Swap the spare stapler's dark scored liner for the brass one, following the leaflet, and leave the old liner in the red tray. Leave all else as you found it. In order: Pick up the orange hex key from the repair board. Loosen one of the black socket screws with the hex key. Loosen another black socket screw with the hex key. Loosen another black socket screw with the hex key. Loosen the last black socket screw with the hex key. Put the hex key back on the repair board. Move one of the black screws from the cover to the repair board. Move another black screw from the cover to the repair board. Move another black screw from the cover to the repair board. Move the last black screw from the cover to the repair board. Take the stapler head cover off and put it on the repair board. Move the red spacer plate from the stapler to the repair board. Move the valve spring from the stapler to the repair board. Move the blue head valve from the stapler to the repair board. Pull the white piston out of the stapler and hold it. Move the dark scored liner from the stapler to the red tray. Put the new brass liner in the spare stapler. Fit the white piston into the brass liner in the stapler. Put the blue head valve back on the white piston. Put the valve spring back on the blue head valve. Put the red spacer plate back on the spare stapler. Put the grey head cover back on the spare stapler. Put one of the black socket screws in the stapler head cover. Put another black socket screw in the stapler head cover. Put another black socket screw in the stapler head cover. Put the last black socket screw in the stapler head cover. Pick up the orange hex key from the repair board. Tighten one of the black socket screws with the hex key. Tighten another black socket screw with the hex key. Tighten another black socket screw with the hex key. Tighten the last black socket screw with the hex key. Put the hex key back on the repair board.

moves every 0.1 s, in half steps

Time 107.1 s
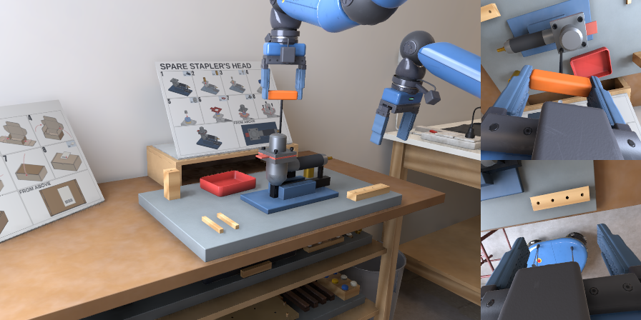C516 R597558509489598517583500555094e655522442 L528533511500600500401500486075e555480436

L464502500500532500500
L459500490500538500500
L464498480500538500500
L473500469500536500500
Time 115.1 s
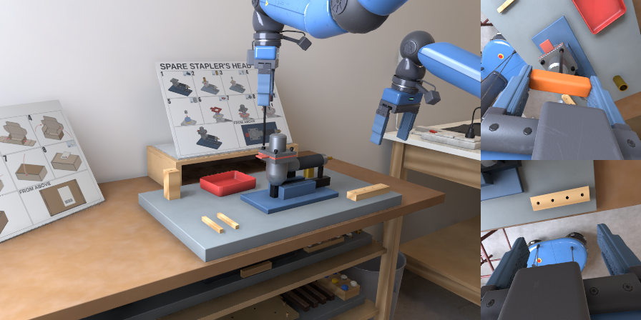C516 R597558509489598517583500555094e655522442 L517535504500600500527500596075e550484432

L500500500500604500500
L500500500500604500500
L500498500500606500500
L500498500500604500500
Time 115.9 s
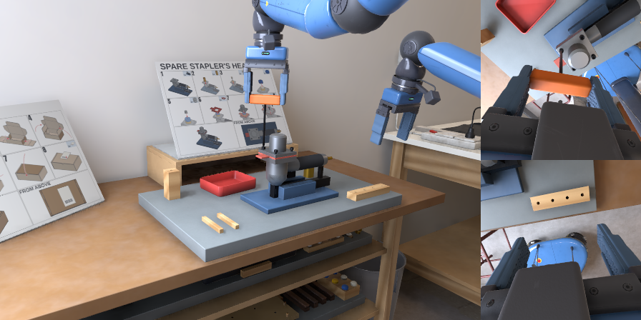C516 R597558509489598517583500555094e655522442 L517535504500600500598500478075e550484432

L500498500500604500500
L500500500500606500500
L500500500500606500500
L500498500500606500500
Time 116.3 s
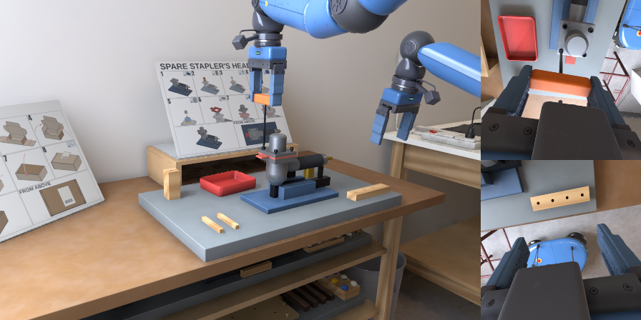C516 R597558509489598517583500555094e655522442 L517535504500600500542500409075e550484432

L500498500500604500500
L502498500500604500500
L502500500500598500500
L500504500500560500500
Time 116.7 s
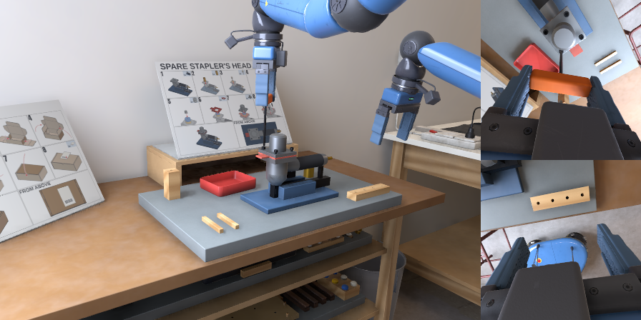C516 R597558509489598517583500555094e655522442 L517536504500600500469500405075e550483432

L500506498500520500500
L500506498
L500508500
hold
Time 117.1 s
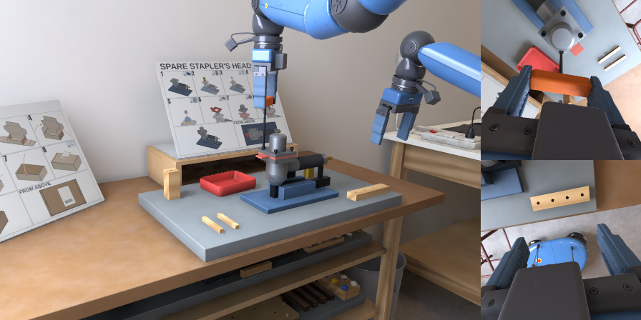C516 R597558509489598517583500555094e655522442 L517537505500600500466500406075e550483432

hold
L502502498500454500500
L502502498500410500500
L500502498500396500500
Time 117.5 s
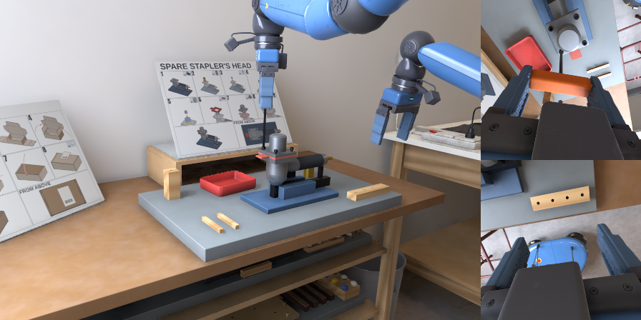C516 R597558509489598517583500555094e655522442 L517537504500600500509500400075e551484432

L500502498500394498500
L500502498500394498500
L502502500500394500500
L502502500500396500500
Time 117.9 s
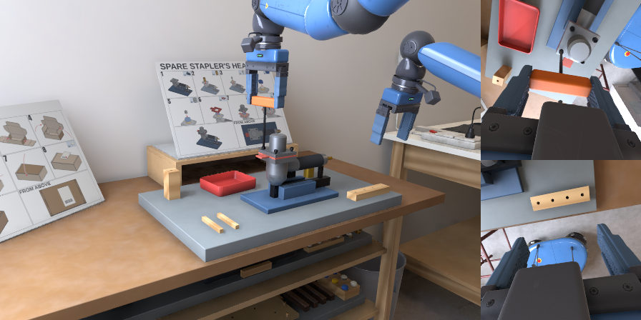C516 R597558509489598517583500555094e655522442 L517537504500600500579501439075e551484431

L500502500500396500500
L500502498500394498500
L500502498500394498500
L500502500500396500500
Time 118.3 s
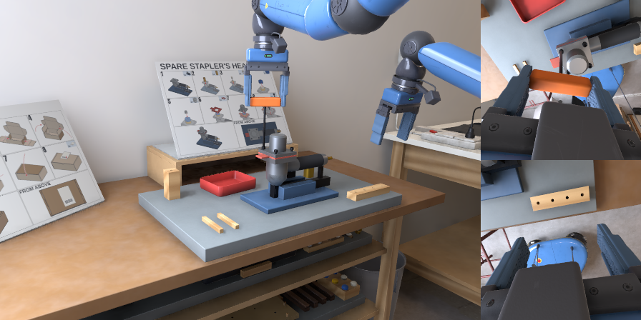C516 R597558509489598517583500555094e655522442 L517537504500600500599500516075e550484431

L502502500500396500500
L502502498500394500500
L500502498500394500500
L500502500500396498500
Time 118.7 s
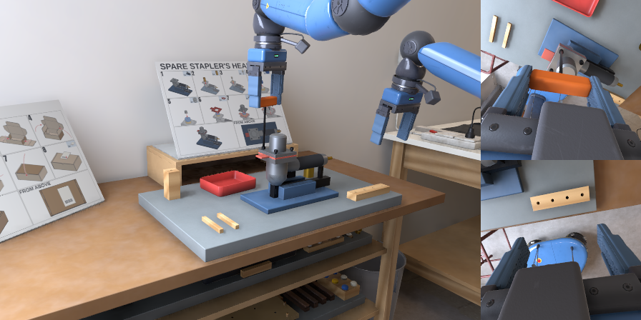C516 R597558509489598517583500555094e655522442 L517537504500600500556500583075e551484431

L500502500500396498500
L502502500500396500500
L502502500500396500500
L500502500500394500500
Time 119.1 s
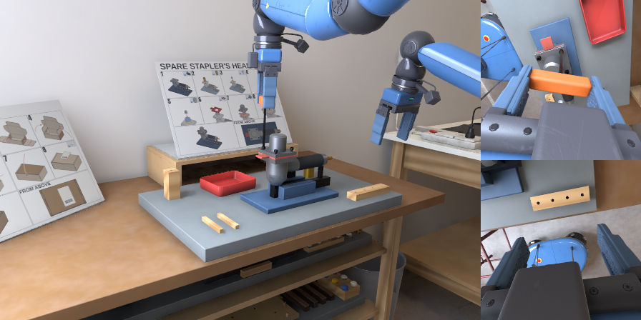C516 R597558509489598517583500555094e655522442 L517537504500600500479500598075e551484431

L500502500500394498500
L500502500500396498500
L502502500500396500500
L502502500500396500500
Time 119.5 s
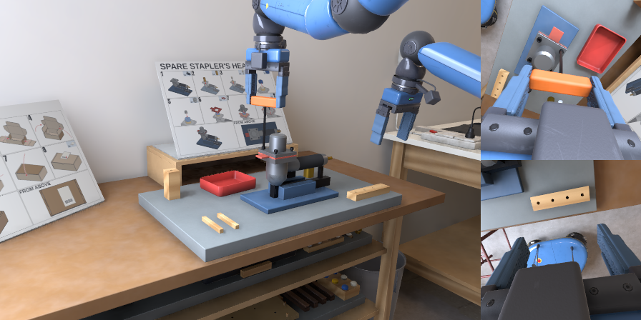C516 R597558509489598517583500555094e655522442 L517537504500600500414500551075e551484432

L500502500500394500500
L500502500500396498500
L500500498500404498500
L502494500500440500500
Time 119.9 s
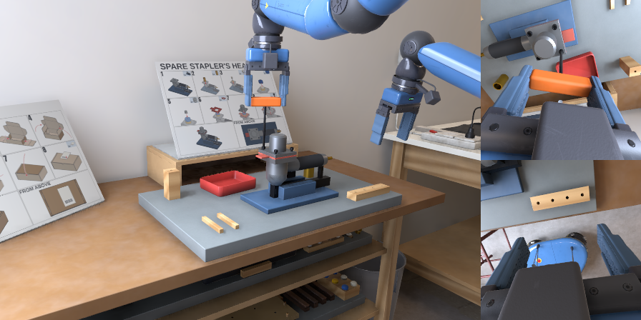C516 R597558509489598517583500555094e655522442 L517537504500600500402500480075e550484432

L502488500500486500500
L502486500500542500500
L502490498500586500500
L502498496500604500500
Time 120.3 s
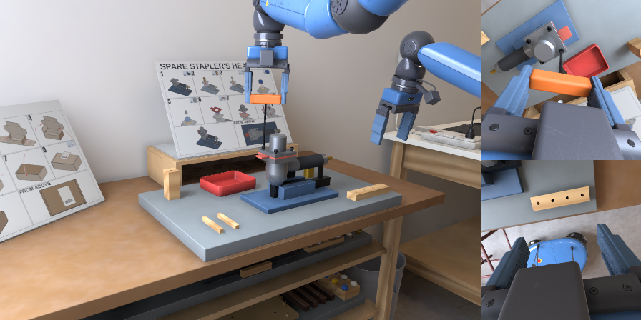C516 R597558509489598517583500555094e655522442 L518535504500600500402500521075e551484432

L500498498500604500500
L498500500500604500500
L500500500500604500500
L500500500500606500500
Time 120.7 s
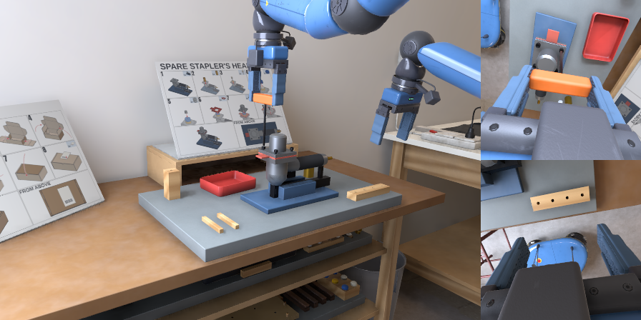C516 R597558509489598517583500555094e655522442 L517535504500600500448500585075e551484431

L500498500500606500500
L502498498500604500500
L502498498500604500500
L500500498500604500500
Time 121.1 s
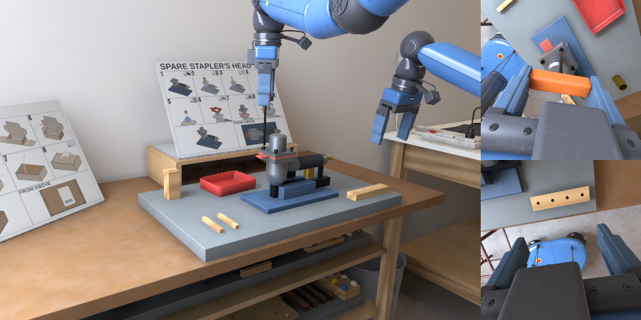C516 R597558509489598517583500555094e655522442 L518535504500600500526500597075e550484431

L498500500500604502500
L500500500500606502500
L500498500498606500500
L500498498498604500500
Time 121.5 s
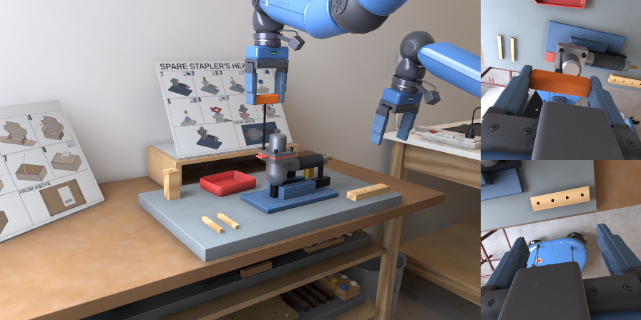C516 R597558509489598517583500555094e655522442 L517535504500600500588500547075e550484432

L500498500500604500500
L500500500500606500500
L500498500500606500500
L500498500500604500500
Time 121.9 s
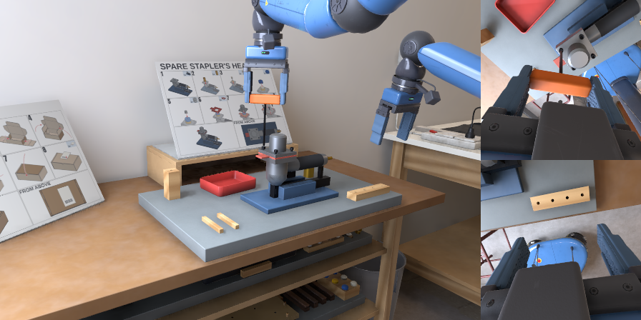C516 R597558509489598517583500555094e655522442 L517535504500600500595500468075e550484432

L500498500500604500500
L500500500500604500500
L500500500500606500500
L502498500502606500500
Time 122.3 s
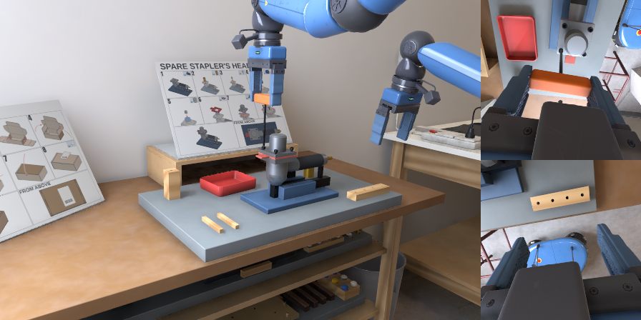C516 R597558509489598517583500555094e655522442 L517535504500600500541500409075e550483432

L502498500502604500500
L500500500500604500500
L500500500500598502500
L500502500500560502500
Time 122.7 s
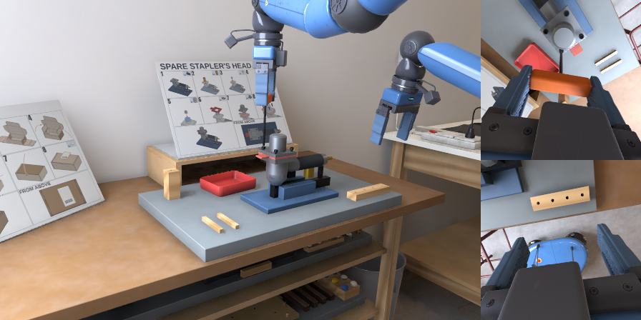C516 R597558509489598517583500555094e655522442 L517535504500600500469500405075e550484432

L502506500500520500500
L500508500
L500508498
hold
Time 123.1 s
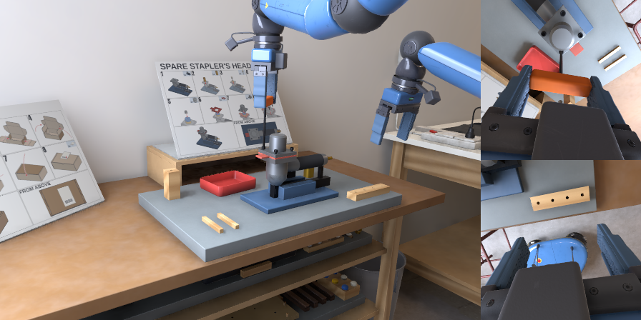C516 R597558509489598517583500555094e655522442 L517537504500600500466500406075e550484432

hold
L500502500500454500500
L500502500500408500500
L500502500500396498500
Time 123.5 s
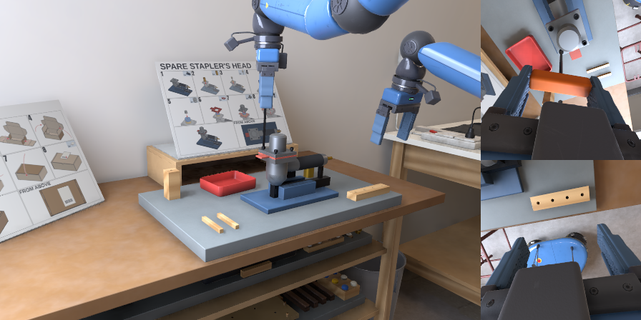C516 R597558509489598517583500555094e655522442 L517537504500600500510500400075e550484432

L500502500500394498500
L500502500500394500500
L502502500500394500500
L500502498500394500500
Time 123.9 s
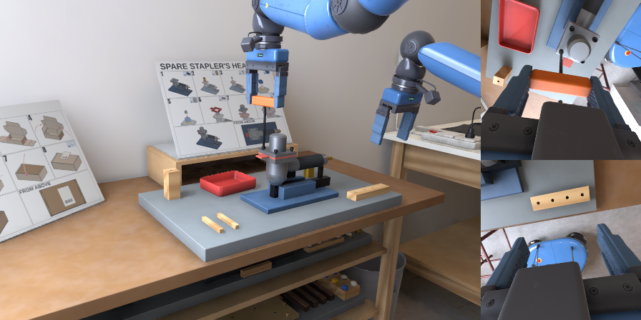C516 R597558509489598517583500555094e655522442 L517537504500600500579500438075e550484432

L500502498500394500500
L500502498500394500500
L500502498500394500500
L500502500500394500500
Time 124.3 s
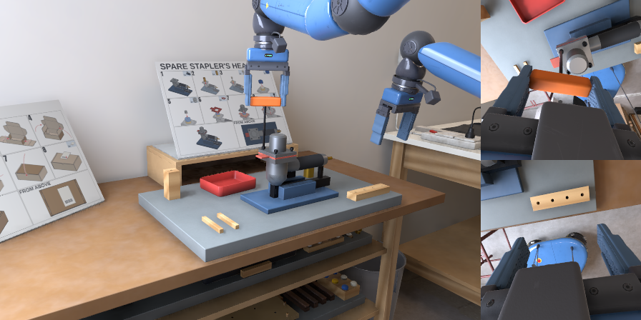C516 R597558509489598517583500555094e655522442 L517537504500600500599500515075e551484431

L500502500500392500500
L500502498500394500500
L500502498500394500500
L500502500500394498500
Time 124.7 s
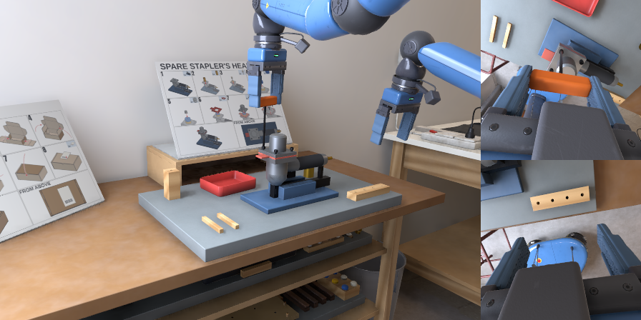C516 R597558509489598517583500555094e655522442 L517537504500600500556500583075e551484431

L500502500500396500500
L502502498500396500500
L502502498500394500500
L500502500500394498500
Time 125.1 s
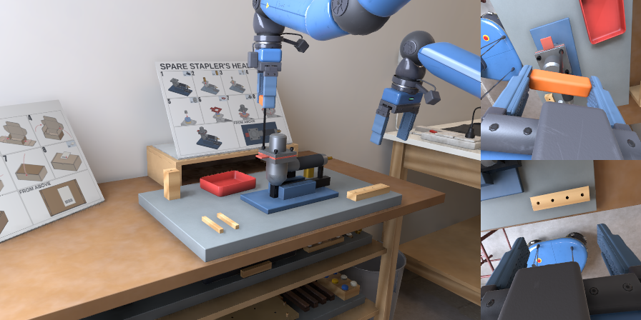C516 R597558509489598517583500555094e655522442 L517537504500600500478500598075e551484431

L500502500500396498500
L502502500500396500500
L502502500500396500500
L500502500500396498500
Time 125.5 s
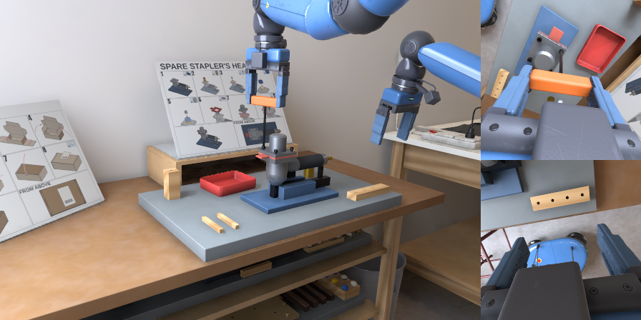C516 R597558509489598517583500555094e655522442 L517537504500600500414500551075e551484432

L500502500500396498500
L500502500500394500500
L502500500500402500500
L502494500500440500500
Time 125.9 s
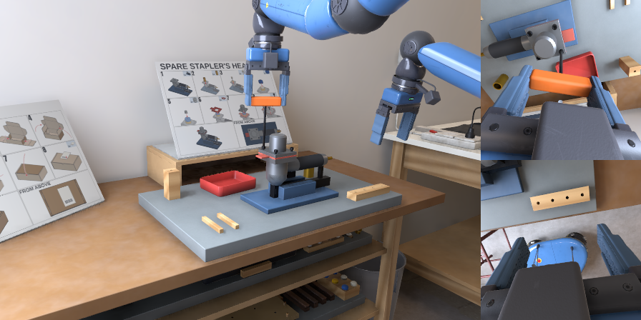C516 R597558509489598517583500555094e655522442 L517536504500600500402500480075e551484432

L500488500500488500500
L500488500500542498500
L502488498500586500500
L504496496500602500500
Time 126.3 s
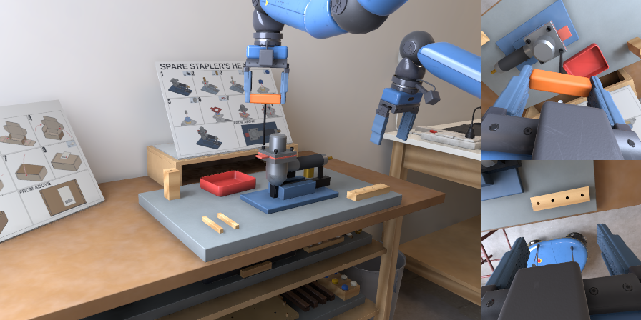C516 R597558509489598517583500555094e655522442 L518535504500600500402500521075e550484432

L502500498500604500500
L498500500500604500500
L498500500500606500500
L500498500500606500500
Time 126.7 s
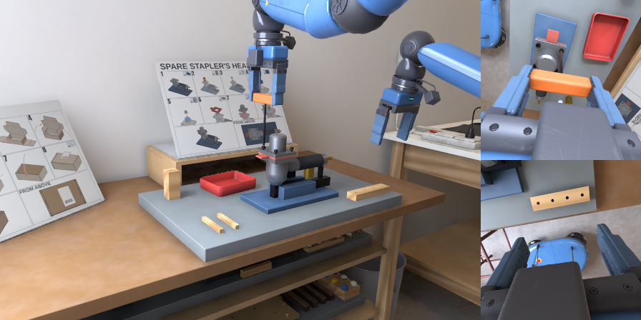C516 R597558509489598517583500555094e655522442 L517535504500600500448500586075e550484432

L502498498500604500500
L502498498500604500500
L500500498500604500500
L500500500500604500500
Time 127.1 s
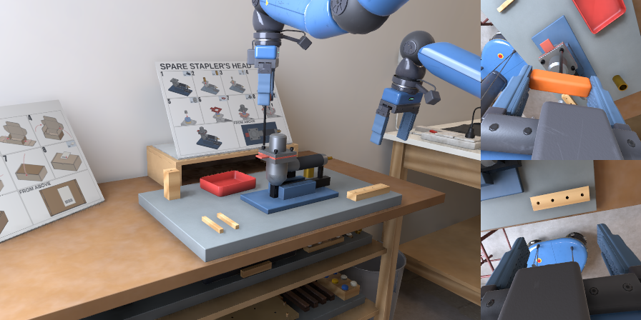C516 R597558509489598517583500555094e655522442 L517535504500600500526500597075e550484431

L500498500500606500500
L500498500500606502500
L500500500500604502500
L500500500500604500500
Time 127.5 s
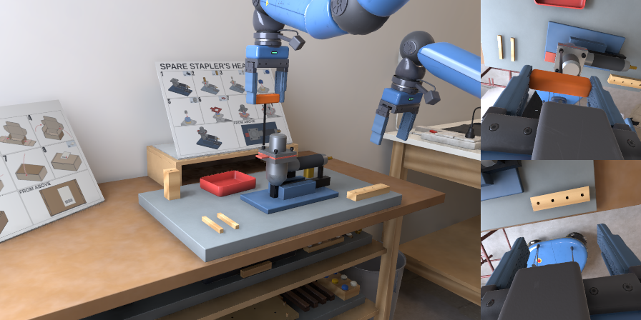C516 R597558509489598517583500555094e655522442 L517535504500600500588500547075e551484431

L500498498500604500500
L500498498500604500500
L500500500500606500500
L500500500500606500500
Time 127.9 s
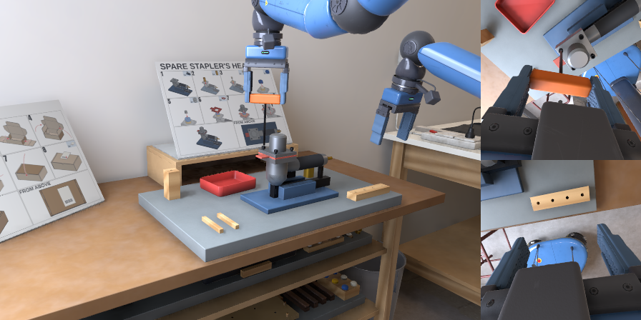C516 R597558509489598517583500555094e655522442 L517535504500600500595500468075e550484431

L500498500500604502500
L500498500500604502500
L500498500500606500500
L500498500500604500500
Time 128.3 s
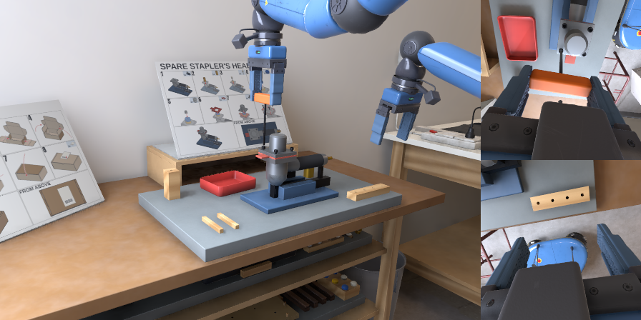C516 R597558509489598517583500555094e655522442 L517535504500600500542500409075e550484432

L500498500500604500500
L502500500500604500500
L502500502500598500500
L502504500500560500500
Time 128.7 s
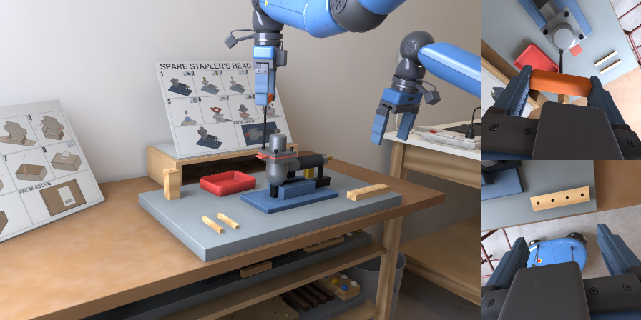C516 R597558509489598517583500555094e655522442 L517535505500600500469500405075e550483432

L500506500500520500500
L500508500
L500508500
hold
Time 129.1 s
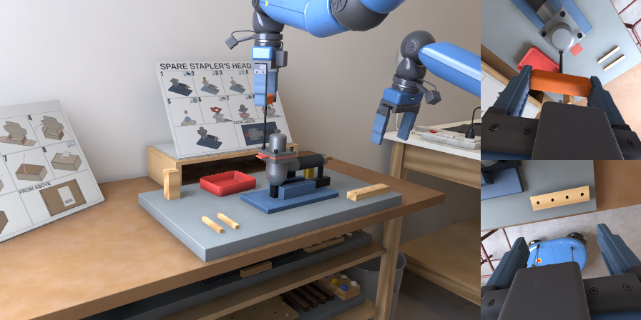C516 R597558509489598517583500555094e655522442 L517536504500600500466500406075e550483432

L500510500
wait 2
L500500500
L500490500
L498476500
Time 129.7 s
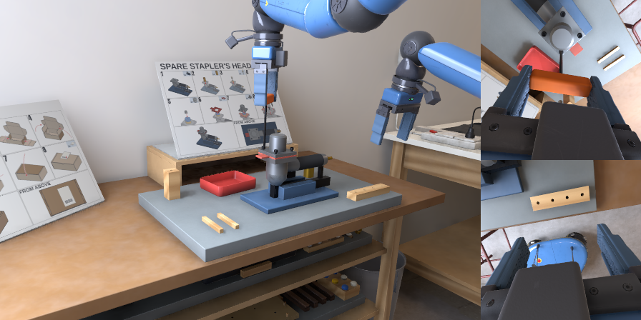C516 R597558509489598517583500555094e655522442 L517535504500600500466500406075e550483432

L500468498
L502476498
hold
L500498500
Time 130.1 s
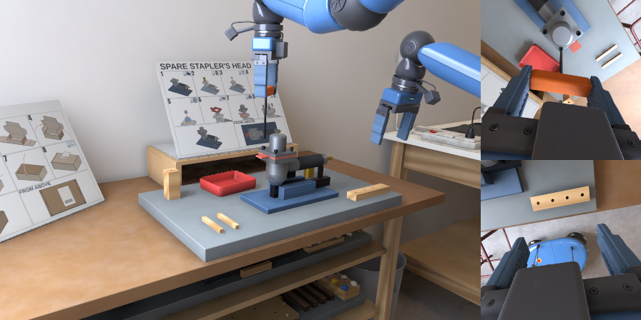C516 R597558509489598517583500555094e655522442 L517530504500600500466500406075e550483432

hold
hold
hold
L500512500
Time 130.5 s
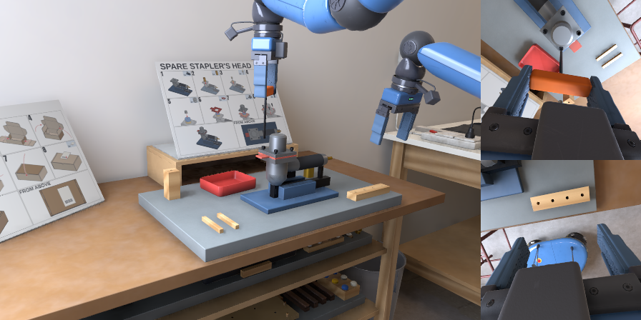C516 R597558509489598517583500555094e655522442 L517531504501600500466500406075e550482432

L500524500502502502500
L500518498502506502500
L500506500500508500500
L500506500
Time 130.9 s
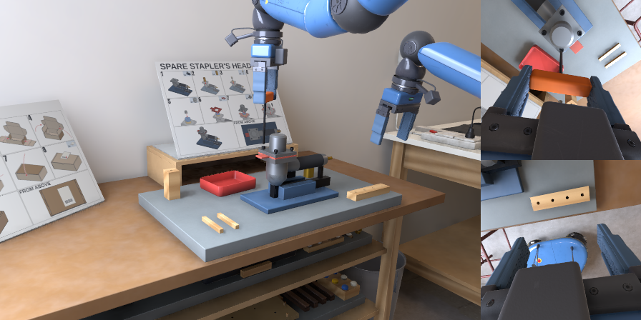C516 R597558509489598517583500555094e655522442 L517534504500600500463500407075e550483432

L502512500
L502512500
L500508500
hold
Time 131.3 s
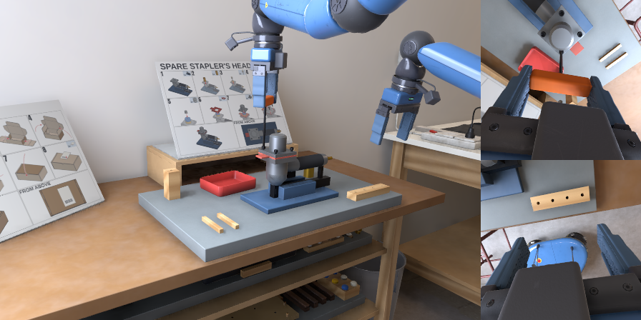C516 R597558509489598517583500555094e655522442 L517536505500600500462500407075e550483432

hold
hold
L500502500500454500500
L500502498500410500500
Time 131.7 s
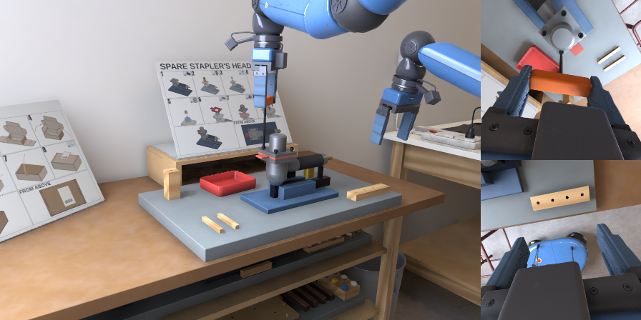C516 R597558509489598517583500555094e655522442 L517536505500600500476500403075e550483432

L500502498500396500500
L500502498500392500500
L500502498500392500500
L500502498500394500500
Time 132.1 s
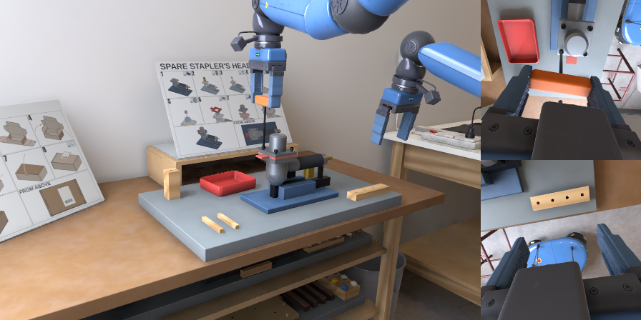C516 R597558509489598517583500555094e655522442 L517536504500600500554500416075e550484431

L500502498500394500500
L500502500500394498500
L500502500500394498500
L500502498500394500500
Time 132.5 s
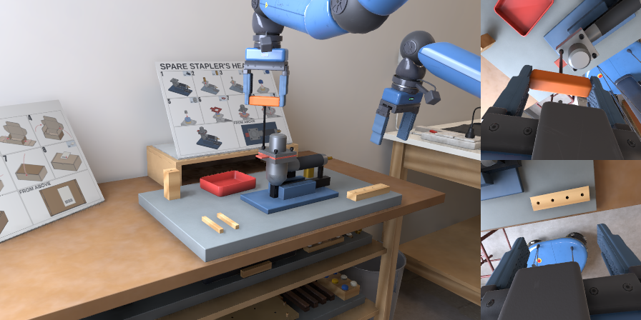C516 R597558509489598517583500555094e655522442 L517536504500600500598500483075e550484432

L502502498500394500500
L502502500500394500500
L500502500500396500500
L500502500500394498500
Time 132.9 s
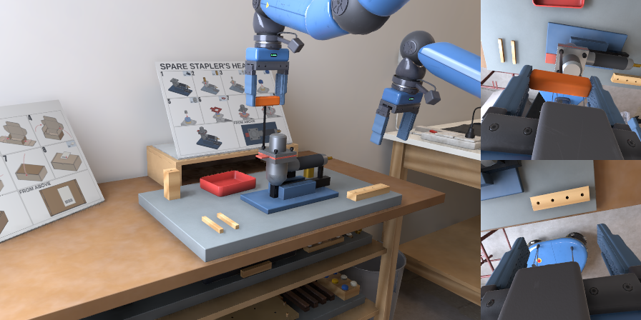C516 R597558509489598517583500555094e655522442 L517536504499600500586500552075e551484431

L500502500500394498500
L502502500500394500500
L502502500500394500500
L500502500500396500500
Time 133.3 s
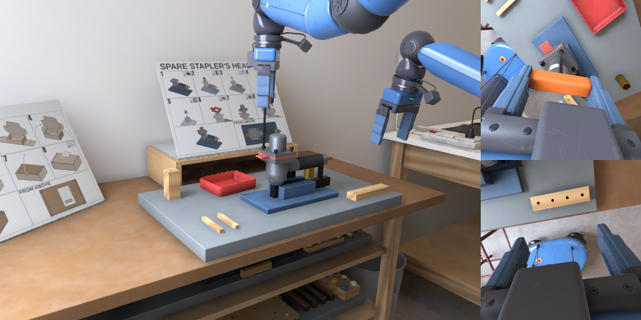C516 R597558509489598517583500555094e655522442 L517536504500600500510500599075e551484432

L500502500500396498500
L500502500500394500500
L502502500500394500500
L500502500500394500500
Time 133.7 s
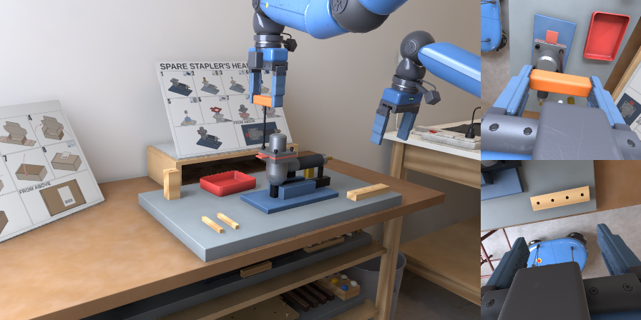C516 R597558509489598517583500555094e655522442 L517536504500600500434500576075e551484432

L500502500500394498500
L500502500500394500500
L500502500500394500500
L500500500500402500500
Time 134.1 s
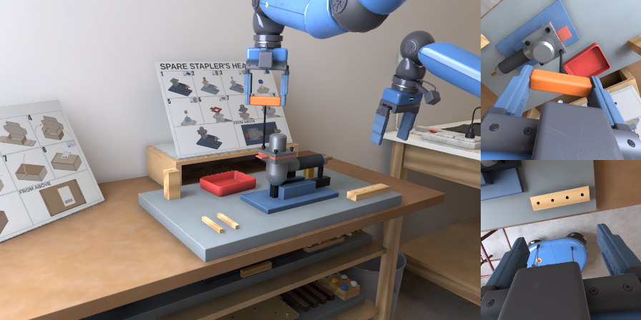C516 R597558509489598517583500555094e655522442 L517536505500600500400500503075e550483432

L500494500500440500500
L500488500500488500500
L502488500500542500500
L502492498502586500500
